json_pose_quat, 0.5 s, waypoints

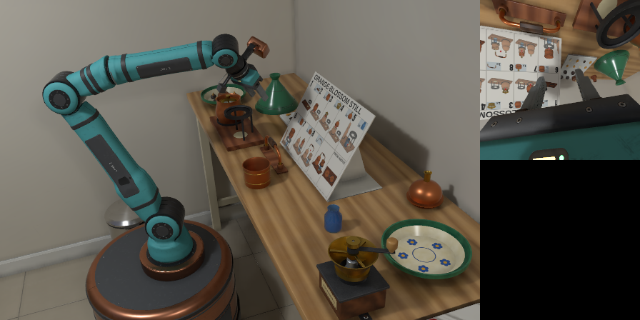R 459 16 241, 46 28 -84, -55 84 -2, 54. Camera 236 -1487 872, 8 86 -50, 99 -14 -9
{"arm": {"position": [0.459, 0.016, 0.241], "rotation": [0.273, -0.276, 0.919, 0.073], "gripper": 0.054}}

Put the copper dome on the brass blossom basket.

{"arm": {"position": [0.584, -0.158, 0.280], "rotation": [0.312, -0.197, 0.928, 0.050]}}
